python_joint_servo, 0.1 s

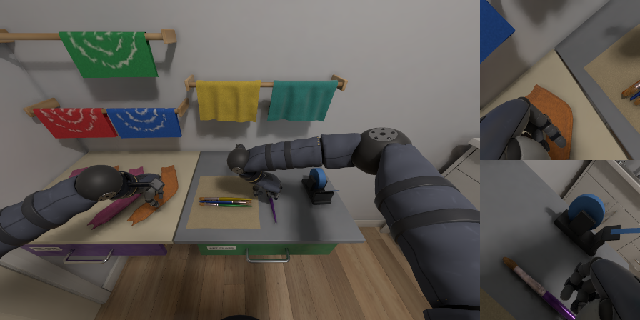R joints 97 12 -111 90 -98 104 -24, 523 -99 831, 0 0 -100, 17 -99 0, 14, tips 18 26 106, 18 67 108, 6 44 74, -10 40 66, -22 39 59. L joints 46 68 -45 132 51 -81 55, 467 272 878, 0 0 -100, -100 0 0, 7, tips 15 -31 124, 15 -63 126, 6 -43 74, -10 -40 66, -21 -39 59. Torso joints 593. Base. Head 0 39. Camera 136 1 1316, 78 0 -63, 0 -100 0
right.servo_j([1.698, 0.214, -1.944, 1.569, -1.702, 1.816, -0.417])
right.gripper.move(0.014)
right.move_thumb(0.018, 0.026, 0.106)
right.move_index(0.018, 0.067, 0.108)
right.move_middle(0.006, 0.044, 0.074)
right.move_ring(-0.010, 0.040, 0.066)
right.move_little(-0.022, 0.039, 0.059)
left.servo_j([0.803, 1.195, -0.781, 2.297, 0.883, -1.411, 0.962])
left.gripper.move(0.007)
left.move_thumb(0.015, -0.031, 0.124)
left.move_index(0.015, -0.063, 0.126)
left.move_middle(0.006, -0.043, 0.074)
left.move_ring(-0.010, -0.040, 0.066)
left.move_little(-0.021, -0.039, 0.059)
torso.move(0.593)
base.move(0.000, 0.000, 0.000)
head.move(-0.001, 0.681)

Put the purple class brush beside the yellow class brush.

right.servo_j([1.699, 0.224, -1.981, 1.530, -1.644, 1.802, -0.360])
right.move_little(-0.021, 0.039, 0.059)
left.servo_j([0.798, 1.197, -0.783, 2.297, 0.878, -1.404, 0.963])
left.move_ring(-0.010, -0.040, 0.065)
left.move_little(-0.021, -0.039, 0.060)
torso.move(0.595)
